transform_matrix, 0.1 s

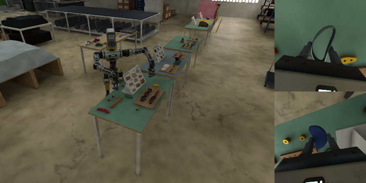R 532 -42 97, 0 0 -100, -69 72 0, 45. L 280 557 88, 0 0 -100, 89 46 0, 57. Base. Camera 2502 -308 1313, -81 23 -54, 27 96 1
right matrix: -0.724 -0.689 -0.002 0.532 -0.689 0.724 0.000 -0.042 0.001 0.001 -1.000 0.097; gripper: 0.045
left matrix: -0.461 0.888 -0.004 0.280 0.888 0.461 -0.001 0.557 0.001 -0.004 -1.000 0.088; gripper: 0.057
base: 0.000 0.000 0.000

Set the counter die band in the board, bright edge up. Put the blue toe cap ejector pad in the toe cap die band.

right matrix: -0.725 -0.689 0.000 0.532 -0.689 0.725 0.002 -0.043 -0.001 0.001 -1.000 0.097; gripper: 0.039
left matrix: -0.459 0.888 -0.003 0.280 0.888 0.459 -0.001 0.557 0.001 -0.003 -1.000 0.088; gripper: 0.047
base: -0.001 0.000 -0.011
